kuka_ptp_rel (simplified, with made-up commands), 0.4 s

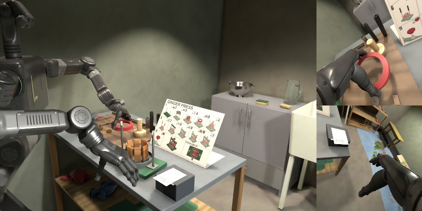R joints 65 89 -76 122 -126 56 -125, 400 -403 991, 0 0 -100, 99 -17 0, 96, tips 15 -12 123, 21 106 124, 4 106 125, -13 107 122, -28 104 102. L joints 88 56 -117 120 40 -85 125, 412 308 902, 1 0 -100, -66 -75 -1, 96, tips 16 23 117, 21 -116 119, 4 -114 122, -13 -109 120, -28 -105 102. Torso joints 362. Base. Camera 435 -1117 1434, 13 95 -28, 99 -13 1

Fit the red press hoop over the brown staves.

R: PTP_REL {A1 0.78, A2 0.43, A3 0.73, A4 0.50, A5 1.19, A6 0.94, A7 -0.67}
L: PTP_REL {A1 4.37, A2 -15.24, A3 3.86, A4 -12.75, A5 9.42, A6 1.44, A7 -7.20}
L: SET_thumb({thumb_x -1.4, thumb_y 0.5, thumb_z -1.0})
SET_torso({t1 -7.3})
